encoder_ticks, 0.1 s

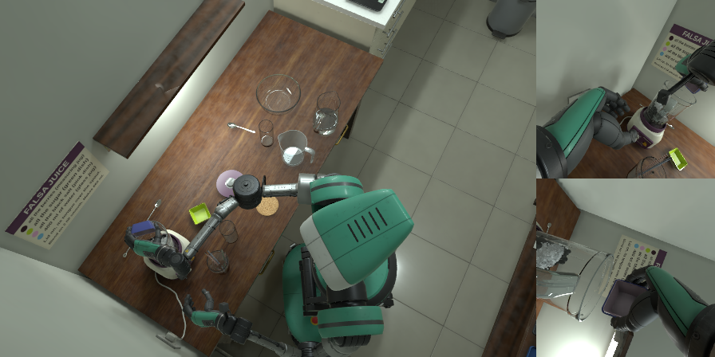R joints 92 10 -77 64 8 -92 4, 695 -142 378, 24 -90 -37, 97 26 0, 65, tips 16 5 124, 21 87 126, 4 84 125, -12 82 121, -28 83 109. L joints 23 16 -10 127 30 -74 68, 527 79 304, 29 -79 -54, -94 -34 0, 38, tips 15 -20 124, 21 -73 126, 4 -74 126, -13 -74 122, -28 -76 110. Torso joints 268. Base. Camera 237 266 1794, 1 -37 -93, -100 6 -4
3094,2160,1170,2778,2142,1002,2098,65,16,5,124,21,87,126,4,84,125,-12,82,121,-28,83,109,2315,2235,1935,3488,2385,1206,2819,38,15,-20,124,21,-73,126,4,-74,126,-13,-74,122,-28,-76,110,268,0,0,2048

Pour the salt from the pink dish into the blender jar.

3093,2175,1239,2776,2202,1012,2097,51,15,24,123,21,76,126,5,76,124,-12,78,122,-28,83,109,2315,2235,1935,3488,2385,1206,2819,38,15,-20,124,21,-73,126,4,-74,125,-12,-74,121,-28,-76,110,268,0,0,2048
